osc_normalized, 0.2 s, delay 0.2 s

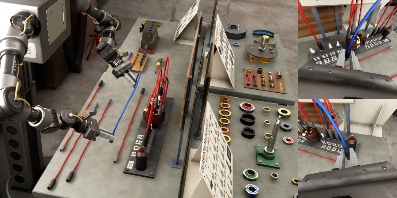R 488 -338 178, 82 31 -48, 42 -90 14, 15. L 492 121 185, 78 -39 -49, -50 -85 -13, 15. Base. Camera 810 -1588 1219, -11 83 -55, 98 18 7

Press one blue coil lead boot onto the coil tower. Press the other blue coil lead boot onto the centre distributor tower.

[0.214, 0.023, 0.007, 0.081, -0.064, -0.061, 0.99, 0.212, -0.232, 0.013, -0.081, -0.056, 0.056, 1.00, 0.000, 0.000, 0.000]
